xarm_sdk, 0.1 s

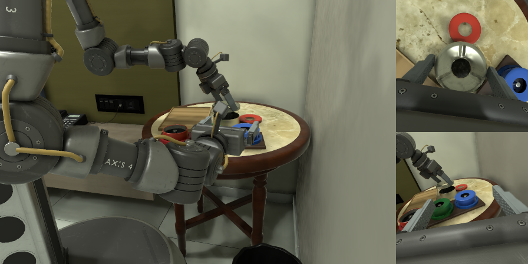R 395 -105 270, 72 69 0, 69 -72 0, 110. L 533 174 226, 50 0 -87, -1 -100 0, 98. Base. Camera 56 -697 532, 36 85 -38, 91 -40 -4
right.set_servo_cartesian([394.9, -104.8, 269.5, -0.1, -89.9, -136.3])
right.set_gripper_position(850)
left.set_servo_cartesian([533.5, 173.5, 226.5, 180.0, -29.9, -0.4])
left.set_gripper_position(756)
base.move(0.0, 0.0, 0.0)

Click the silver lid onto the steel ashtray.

right.set_servo_cartesian([395.0, -105.0, 269.5, -2.6, -89.9, -133.8])
left.set_servo_cartesian([533.5, 173.5, 221.4, 180.0, -29.9, -0.4])
left.set_gripper_position(680)
base.move(0.1, 0.0, 0.0)
